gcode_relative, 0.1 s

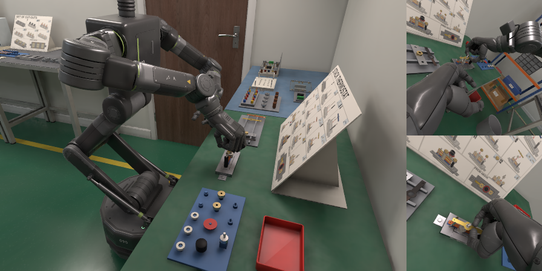R 511 -288 44, -1 -1 -100, 99 -11 -1, 0, tips 17 35 106, 19 55 108, 6 44 68, -10 41 61, -21 40 55. L 368 -153 69, -42 -88 -21, -90 43 0, 19, tips 15 -23 125, 15 -71 125, 6 -44 74, -10 -40 66, -21 -39 60. Base. Camera 628 -962 491, -25 83 -50, 95 30 1

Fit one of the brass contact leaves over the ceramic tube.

T1 G91 G1 X0.0 Y0.0 Z-0.8 A0.9 B0.0 C0.0 S0.5
T2 G91 G1 X0.0 Y0.0 Z0.0 A0.0 B0.0 C0.0 S19.8
